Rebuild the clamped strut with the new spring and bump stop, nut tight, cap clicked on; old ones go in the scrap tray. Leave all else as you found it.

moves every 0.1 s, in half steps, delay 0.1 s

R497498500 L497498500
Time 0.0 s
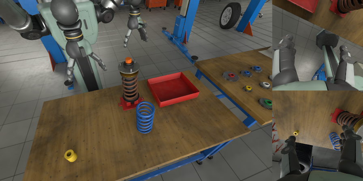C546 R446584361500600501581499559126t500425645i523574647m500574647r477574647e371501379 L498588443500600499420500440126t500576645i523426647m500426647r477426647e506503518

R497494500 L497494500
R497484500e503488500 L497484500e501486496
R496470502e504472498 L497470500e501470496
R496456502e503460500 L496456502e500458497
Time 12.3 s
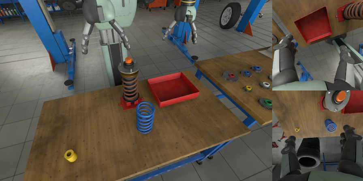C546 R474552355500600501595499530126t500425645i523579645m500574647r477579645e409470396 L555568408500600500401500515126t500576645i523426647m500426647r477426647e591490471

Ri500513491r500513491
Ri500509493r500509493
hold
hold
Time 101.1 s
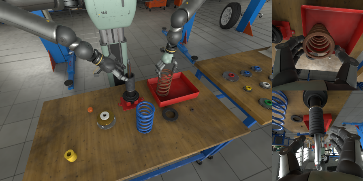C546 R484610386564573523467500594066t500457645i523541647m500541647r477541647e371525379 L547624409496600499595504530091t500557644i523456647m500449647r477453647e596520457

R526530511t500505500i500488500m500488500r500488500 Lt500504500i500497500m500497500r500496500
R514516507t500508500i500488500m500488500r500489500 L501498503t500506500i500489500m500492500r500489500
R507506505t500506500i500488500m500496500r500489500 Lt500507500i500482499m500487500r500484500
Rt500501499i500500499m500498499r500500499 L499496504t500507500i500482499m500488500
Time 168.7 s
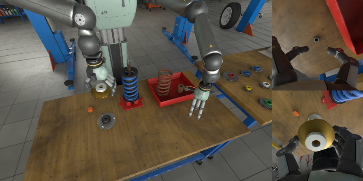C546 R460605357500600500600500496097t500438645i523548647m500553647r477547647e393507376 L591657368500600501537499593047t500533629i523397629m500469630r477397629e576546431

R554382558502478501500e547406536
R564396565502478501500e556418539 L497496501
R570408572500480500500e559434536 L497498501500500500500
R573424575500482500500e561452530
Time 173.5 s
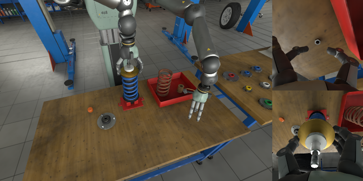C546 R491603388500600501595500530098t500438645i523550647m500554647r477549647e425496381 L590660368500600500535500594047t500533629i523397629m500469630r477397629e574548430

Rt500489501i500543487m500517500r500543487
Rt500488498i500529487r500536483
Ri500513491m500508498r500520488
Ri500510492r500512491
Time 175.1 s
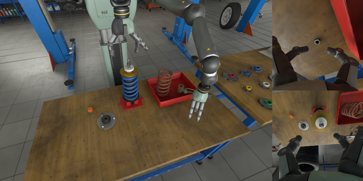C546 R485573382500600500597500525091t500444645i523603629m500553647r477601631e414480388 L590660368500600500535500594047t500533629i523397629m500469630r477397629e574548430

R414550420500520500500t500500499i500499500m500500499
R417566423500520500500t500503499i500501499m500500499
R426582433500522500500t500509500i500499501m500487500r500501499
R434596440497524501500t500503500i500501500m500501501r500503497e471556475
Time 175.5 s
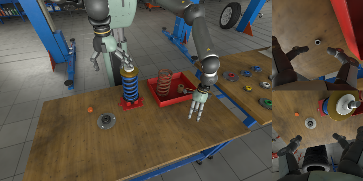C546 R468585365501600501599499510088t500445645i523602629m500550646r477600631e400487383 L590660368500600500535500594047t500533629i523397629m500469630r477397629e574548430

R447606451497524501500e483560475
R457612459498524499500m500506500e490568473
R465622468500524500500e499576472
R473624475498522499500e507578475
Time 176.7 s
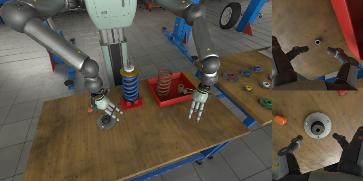C546 R453651350500600500596500471087t500447645i523603629m500551647r477600631e399532372 L590660367500600500535500594047t500533629i523397629m500469630r477397629e574548431

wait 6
R499498502
hold
hold
R501510503t500506500m500497500r500502498
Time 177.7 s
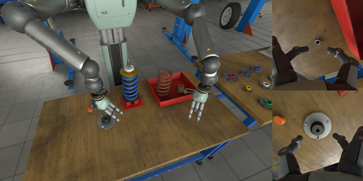C546 R453651350500600500596500472087t500447645i523603629m500551647r477600631e399532372 L590660368500600500535500594047t500533629i523397629m500469630r477397629e574548430

R501526503t500509500m500494500
R501546503t500512500m500491500
R504556501m500489500r500503497
R501548503t500506500m500488500e513546505
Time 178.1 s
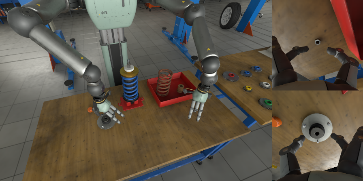C546 R454660350500600500596500471068t500457645i523603629m500542647r477599632e402539372 L590660368500600500535500594047t500533629i523397629m500469630r477397629e574548430

R499532502t500504500m500488500e507536505
R497514501t500505500m500488500e499522504
R499502502t500508500m500488500e499510502
R499498502t500499500m500488500e506500500
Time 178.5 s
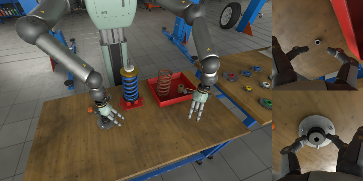C546 R454665350500600500596500471053t500460645i523603629m500531647r477599632e402544373 L590660368500600500535500594047t500533629i523397629m500469630r477397629e575548431

Rt500507499i500499501m500490497r500502498e506500500
Rt500515497i500496504m500479493r500499500
Rt500523495i500493506m500472489r500496503 L499498504
Ri500493506r500495504
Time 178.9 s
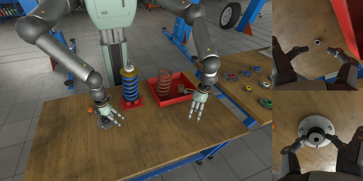C546 R454665350500600500596500471050t500460645i523600631m500529647r477596635e402543373 L590660368500600500535500594047t500533629i523397629m500469630r477397629e574548431

R499498502t500523495i500493505m500470489r500496503
Ri500493505r500498502
Ri500494504r500498501
R499490502i500493504r500498501
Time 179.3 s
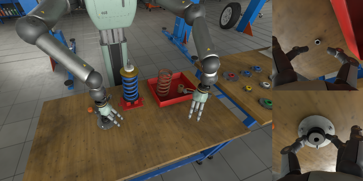C546 R454665350500600500596500472050t500461645i523591638m500529647r477590640e402543373 L590660368500600500535500594047t500533629i523397629m500469630r477397629e575548431

R499478502
R500456500i500494503
R499436502500498500500i500494503
R501410504500492500500i500494503
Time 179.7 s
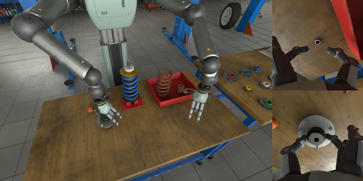C546 R454659350500600500596500472050t500461645i523584642m500529647r477585643e400541373 L590660367500600500535500594047t500533629i523397629m500469630r477397629e575548431

R502392507500490500500i500495503e482432498
R506378508500486500500e487424502
R508372513502484501500e490422505
R515368518500482500500e493424508
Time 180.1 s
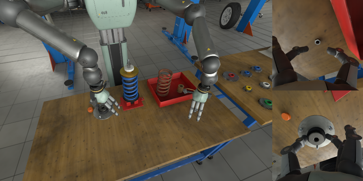C546 R455636351500600500598500480050t500461645i523579645m500529647r477585643e395527372 L590660368500600500535500594047t500533629i523397629m500469630r477397629e575548431

R518370521500482500500e502422511
R523374525502480501500e512418515
R529376532502480501500e519422518
R535380540500480500500e520430520
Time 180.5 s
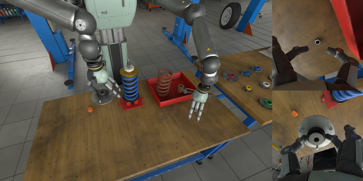C546 R459609356500600500600500495050t500461645i523578645m500529647r477585643e394509375 L590660368500600500535500594047t500533629i523397629m500469630r477397629e574548430

R541382546500480500500e527426525
R547390553502480501500e541412534
R554392558500480500500e550412539
R560404564500480500500e551432535
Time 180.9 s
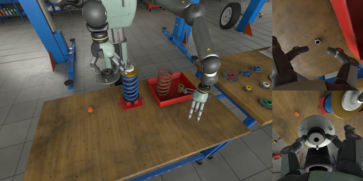C546 R470581368500600500599500512050t500461645i523578645m500529647r477585643e400487383 L590660368500600500535500594047t500533629i523397629m500469630r477397629e574548430

R565414568500482500500e555440537
R563428567500484500500e557442542
R558446563502488501500e553458536
R547474553502490501500e546482519
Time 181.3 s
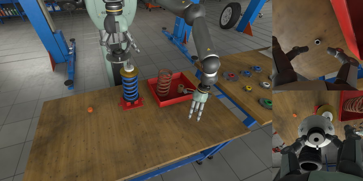C546 R484566382500600500597500524050t500461645i523578645m500529647r477585643e411475392 L590660368500600500535500594047t500533629i523397629m500469630r477397629e574548430

R535502540500492500500e537502503
R521530525501494498500e529516491
R512550515501494498500e523526483
R502544507e516524485
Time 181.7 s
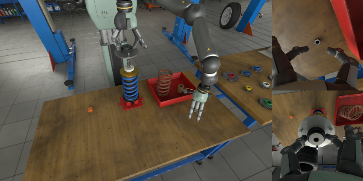C546 R490570387500600500596500528050t500461645i523578645m500529647r477585643e417476392 L590660368500600500535500594047t500533629i523397629m500469630r477397629e574548430

R498528506
R497510503
hold
hold
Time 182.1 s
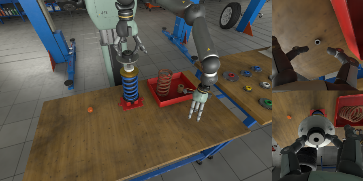C546 R490576388500600500596500530050t500461645i523578645m500529647r477585643e419479390 L590660368500600500535500594047t500533629i523397629m500469630r477397629e574548431

hold
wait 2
R495496502
hold
hold
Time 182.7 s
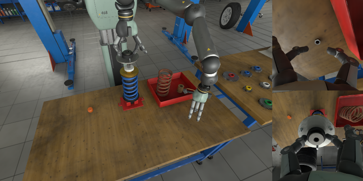C546 R490576388500600500596500530050t500461645i523578645m500529647r477585643e418479389 L590660368500600500535500594047t500533629i523397629m500469630r477397629e574548430

hold
R499502502
R501510503
R501520504
R499524502
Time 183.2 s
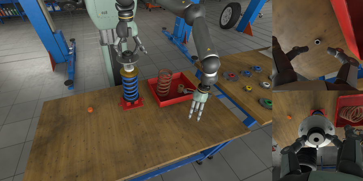C546 R491578388500600500596500529050t500461645i523578645m500529647r477585643e419481389 L590660368500600500535500594047t500533629i523397629m500469630r477397629e574548430

R497522501
R497520503
R497514503
R497512503
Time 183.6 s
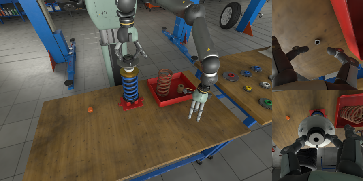C546 R491583388500600500596500529050t500461645i523578645m500529647r477585643e420483387 L590660368500600500535500594047t500533629i523397629m500469630r477397629e574548430

R497510501
R497510501
hold
R495500502
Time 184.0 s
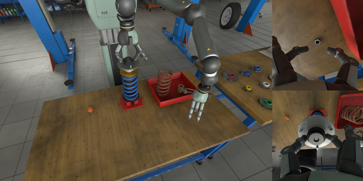C546 R491586388500600500596500529050t500461645i523578645m500529647r477585643e421485386 L590660368500600500535500594047t500533629i523397629m500469630r477397629e574548431

hold
hold
hold
hold
R497506501
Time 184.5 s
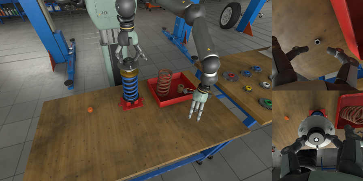C546 R491587388500600500596499529050t500462645i523578645m500529647r477585643e421485386 L590660368500600500535500594047t500533629i523397629m500469630r477397629e574548431

R497514501
R497516501
R497514501
R497508503e508502501
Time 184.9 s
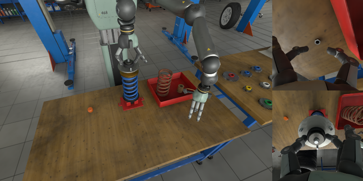C546 R491590388500600500596500529050t500462645i523578645m500529647r477585643e422487385 L590660368500600500535500594047t500533629i523397629m500469630r477397629e574548430

hold
hold
hold
R496498501500498500500t500517497i500501499m500476492r500503498 L497508501500502500500t500499500m500502500
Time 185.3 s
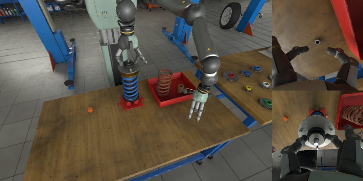C546 R491591388500600500596500529050t500462645i523578645m500529647r477585643e422487385 L590660368500600500535500594047t500533629i523397629m500469630r477397629e574548430

Rt500506499i500501500m500492498r500501499 L496520501500504500500t500496500m500505500
Rt500499500i500500501m500500501r500501500 L495534502500506500500
Ri500499500m500500501 L495542502500506500500m500505500
Rt500499500m500499500r500502499 L497538501t500495500m500505500
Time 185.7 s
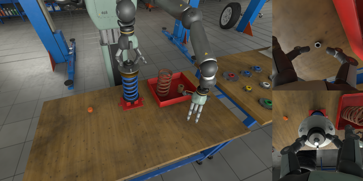C546 R491591388500600500595500530053t500460645i523580645m500531648r477583644e422487385 L590666367500600500538500592040t500531629i523397629m500473630r477397629e571552429

Rt500499500i500500499m500500499 L499526502t500495500m500505500
R497498501t500497500i500504498m500502499r500502499 L497510501m500505500
R497494503t500493500i500511495m500508499r500507495 Lt500496499m500505500
R497482503t500491500i500515491m500513499r500511493 Lm500505500
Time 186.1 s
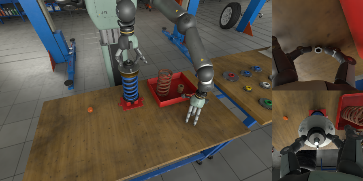C546 R491591388500600500595500530057t500459645i523580644m500533647r477586642e422487385 L590671367500600500539500592030t500526629i523397629m500479630r477397629e566558427

R497464501t500494500i500512492m500510500r500507495 L498496506t500496500m500505501
R497432501t500497500m500505500r500510492 Lt500496500m500505500
R493408502t500501500i500511491r500508494 Lt500496500m500505500
R472408496500502500500i500513489r500508493e463454527 L497496503t500496500m500505500
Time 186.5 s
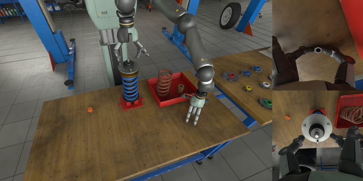C546 R490580388500600500595500530074t500452645i523590639m500543647r477596635e420483387 L590671367500600500539500592020t500522629i523397629m500485631r477397629e566558427

R446428489t500503500e446462521 Lt500496500m500505500
R414464478t500502500i500508493e419482507 Lt500500499i500501501m500501499r500501501
R387504470i500507494e400506494 Lt500498498i500503503m500504497r500502502
R374534467i500504496e393524489 L497498503t500496497i500506505m500507495r500506505
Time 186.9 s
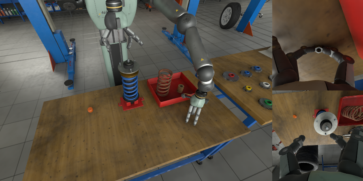C546 R474569384501600500596499530072t500454645i523600632m500543647r477602629e401476391 L590671367500600500539500592016t500521629i523398629m500487631r477397629e566558427

R375548468i500503497e399532491 L497496503i500506505m500508496r500507506
R382560473i500501499e407540494 L499486504t500494498i500506505m500508497r500506505
R388574475e413550494 L498472506i500506505m500508497r500506505
R400584477e429558491 L492444506500498500500i500506505r500506505
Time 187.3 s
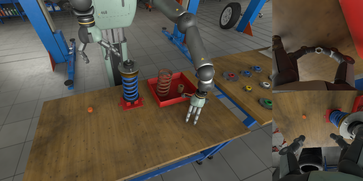C546 R448582377501600500596499530071t500454645i523603629m500543647r477602629e379484390 L589668367500600500539500592014t500520629i523404635m500488630r477404635e568555428

R408596478499498502500e440562489 L485418507i500507505r500506505
R421606482e447580483 L462400512500496500500e551422525
R435612485500500500500e454594479 L439394516500492500500e545424523
R445622489e467600480 L421394518500492500500i500503502r500501501
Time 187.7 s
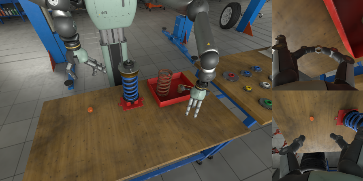C546 R433602373500600500595500530071t500454645i523603629m500543647r477602629e368496388 L584652369500600499537500593014t500520629i523410640m500488631r477411640e578543432

R453628489e474604482 L408402520502492501500
R467628492e486608485 L403412521502490501500
R476632496e494604487 L400412519502490501500
R485624499498498499500e507588487 L399414521502490501500e489448490
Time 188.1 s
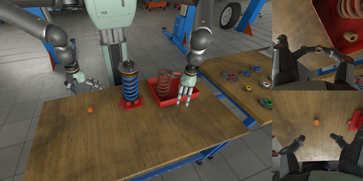C546 R424630370500600501595500530071t500454645i523603629m500543647r477602629e362518385 L564631372501600499530501595014t500520629i523413641m500488631r477411640e584530437

R494610500e512580491 L399414521501490503500e475428480
R497578501e510562495 L399414521501488503500e468422478
R499550502 L399412521502488501500e461424478
R502520501 L401414522502490501500e457430478
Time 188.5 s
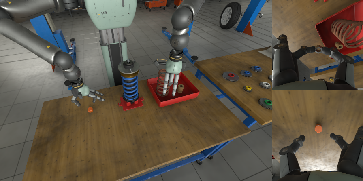C546 R422651370500600501595500530071t500454645i523603629m500543647r477602629e363535383 L543613376500600499522501597014t500520629i523413641m500488631r477411640e581516436

L399414521502490501500e452430481
L401414522500488500500e447430483
L399412521500488500500e441426487
L399414521501490503500e438434489
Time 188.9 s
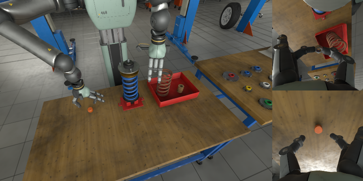C546 R422653370500600500595500530071t500454645i523603629m500543647r477602629e363537383 L518592381501600499513501599014t500519629i523413641m500488631r477411640e568496431

L399416521501492503500e432432493
L401424522500492500500m500509495e431440492
L407442522500492500500e434460487
L421478518
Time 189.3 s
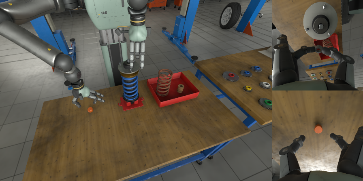C546 R422653370500600500595500530071t500454645i523603629m500543647r477602629e363537383 L499577385501600499508501600014t500520629i523413641m500488631r477411640e557485431

L447512513500496500500
L474532508
L492532504
L501520503501500503500
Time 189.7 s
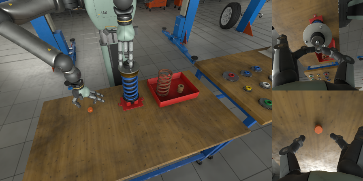C546 R422653370500600500595500530071t500454645i523603629m500543647r477602629e364537383 L489581387501600500505500600014t500520629i523413641m500488630r477411640e548486426

hold
hold
hold
hold
